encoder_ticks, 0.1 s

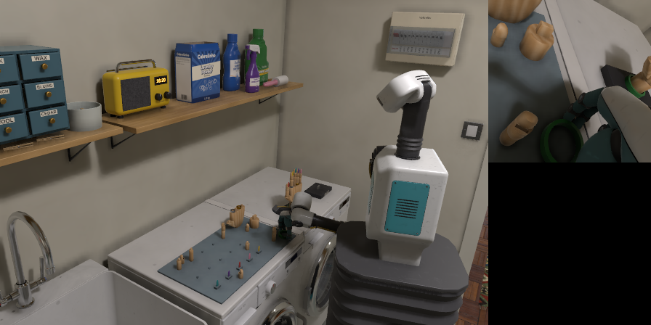R joints -9 16 111 -18 -85 63, 357 -386 873, 0 0 -100, 50 -86 0, 53, tips 16 13 124, 23 82 125, 6 80 125, -10 40 62, -21 39 56. Torso joints 430. Base. Camera 179 1122 1761, 22 -91 -35, -97 -25 3
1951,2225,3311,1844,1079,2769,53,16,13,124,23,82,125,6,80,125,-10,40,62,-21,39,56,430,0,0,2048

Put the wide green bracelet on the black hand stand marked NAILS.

1951,2225,3312,1844,1078,2769,38,15,20,124,24,77,125,6,73,124,-10,40,59,-21,39,54,430,0,0,2048
